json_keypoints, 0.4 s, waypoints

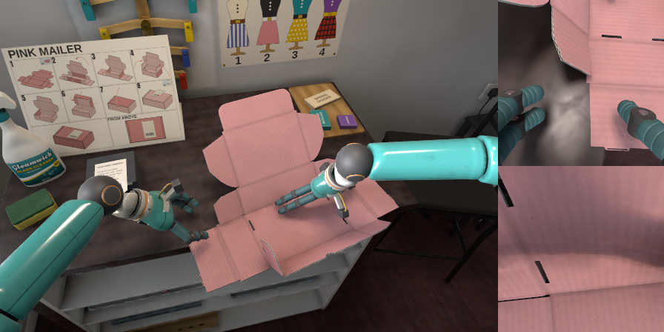R 553 -104 9, 33 5 -94, -12 99 1, 126, tips 0 -101 126, 12 101 130, -12 101 130. L 526 204 47, 13 -63 -77, -98 -22 1, 68, tips 0 43 146, 12 -42 147, -12 -42 147. Base. Camera 139 172 662, 64 -15 -75, -21 -98 1
{"right": {"points": [513.4, -109.7, 122.5, 562.0, -176.2, 8.7, 544.0, -31.2, 10.1], "thumb": [0.0, -101.0, 126.1], "index": [11.5, 100.6, 129.8], "middle": [-11.5, 100.9, 129.7]}, "left": {"points": [510.2, 279.3, 138.6, 483.3, 194.1, 47.2, 569.2, 213.3, 46.4], "thumb": [0.0, 43.3, 145.6], "index": [11.5, -42.0, 146.6], "middle": [-11.5, -41.9, 146.6]}, "base": [0.0, 0.0, 0.000]}

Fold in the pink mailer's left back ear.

{"right": {"points": [513.0, -110.3, 104.0, 561.7, -176.7, -9.8, 543.6, -31.7, -8.3], "thumb": [0.0, -101.0, 126.0], "index": [11.5, 100.9, 129.4], "middle": [-11.5, 101.2, 129.6]}, "left": {"points": [510.2, 279.4, 138.4, 482.9, 194.1, 47.0, 569.5, 213.5, 46.1], "thumb": [0.0, 42.6, 145.6], "index": [11.5, -42.4, 146.6], "middle": [-11.5, -42.3, 146.7]}, "base": [-0.1, 0.0, 0.000]}
